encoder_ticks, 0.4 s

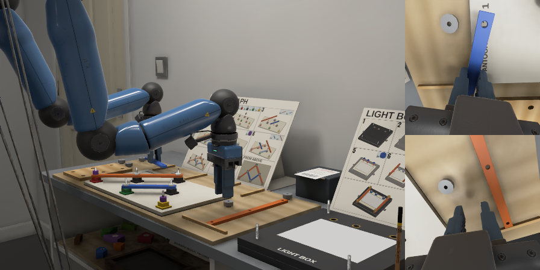R joints 23 2 107 0 -109 -9, 413 -355 900, 0 1 -100, -23 -97 -1, 28. L joints -14 16 88 0 -104 -90, 521 107 896, 1 0 -100, -97 24 -1, 17. Torso joints 752. Base. Camera -429 -1256 1248, 64 75 -16, 76 -65 -1
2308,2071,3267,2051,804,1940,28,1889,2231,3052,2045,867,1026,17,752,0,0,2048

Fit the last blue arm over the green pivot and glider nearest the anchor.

2341,2164,3125,2045,858,1759,28,1763,2136,3225,2047,785,962,0,752,0,0,2048
